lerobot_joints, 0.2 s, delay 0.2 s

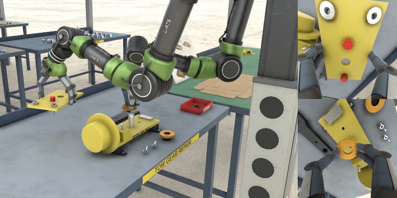R joints -45 4 104 -39 -95 -113, 431 24 136, 0 -1 -100, -86 51 -1, 40, tips 0 -27 143, 12 30 146, -12 30 146. L joints -1 14 99 -13 -74 -161, 607 234 178, 0 0 -100, 95 31 0, 104, tips 0 59 145, 12 -62 147, -12 -62 147. Torso joints 738. Base. Camera -292 1001 565, 52 -79 -32, -84 -55 2
{"right_j1.pos": -44.6, "right_j2.pos": 4.0, "right_j3.pos": 104.3, "right_j4.pos": -39.1, "right_j5.pos": -94.6, "right_j6.pos": -113.0, "right_grip.pos": 31, "right_thumb_x.pos": 0.0, "right_thumb_y.pos": -26.8, "right_thumb_z.pos": 142.9, "right_index_x.pos": 11.5, "right_index_y.pos": 29.7, "right_index_z.pos": 146.1, "right_middle_x.pos": -11.5, "right_middle_y.pos": 29.8, "right_middle_z.pos": 146.2, "left_j1.pos": -1.2, "left_j2.pos": 13.6, "left_j3.pos": 99.2, "left_j4.pos": -12.9, "left_j5.pos": -74.4, "left_j6.pos": -161.4, "left_grip.pos": 83, "left_thumb_x.pos": 0.0, "left_thumb_y.pos": 59.3, "left_thumb_z.pos": 145.2, "left_index_x.pos": 11.5, "left_index_y.pos": -62.3, "left_index_z.pos": 146.8, "left_middle_x.pos": -11.5, "left_middle_y.pos": -62.3, "left_middle_z.pos": 146.5, "t1.pos": 738.1, "forward.pos": 0.0, "left.pos": 0.0, "turn_left.pos": 0.0}

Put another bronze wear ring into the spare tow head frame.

{"right_j1.pos": -46.8, "right_j2.pos": 3.0, "right_j3.pos": 103.8, "right_j4.pos": -39.3, "right_j5.pos": -95.0, "right_j6.pos": -110.4, "right_grip.pos": 20, "right_thumb_x.pos": 0.0, "right_thumb_y.pos": 13.9, "right_thumb_z.pos": 119.9, "right_index_x.pos": 11.5, "right_index_y.pos": -7.2, "right_index_z.pos": 130.5, "right_middle_x.pos": -11.5, "right_middle_y.pos": -6.9, "right_middle_z.pos": 131.4, "left_j1.pos": -1.3, "left_j2.pos": 13.7, "left_j3.pos": 99.8, "left_j4.pos": -12.8, "left_j5.pos": -75.1, "left_j6.pos": -161.5, "left_grip.pos": 71, "left_thumb_x.pos": 0.0, "left_thumb_y.pos": 1.3, "left_thumb_z.pos": 134.2, "left_index_x.pos": 11.5, "left_index_y.pos": -14.1, "left_index_z.pos": 142.9, "left_middle_x.pos": -11.5, "left_middle_y.pos": -16.3, "left_middle_z.pos": 143.5, "t1.pos": 738.6, "forward.pos": 0.1, "left.pos": 0.0, "turn_left.pos": 0.0}
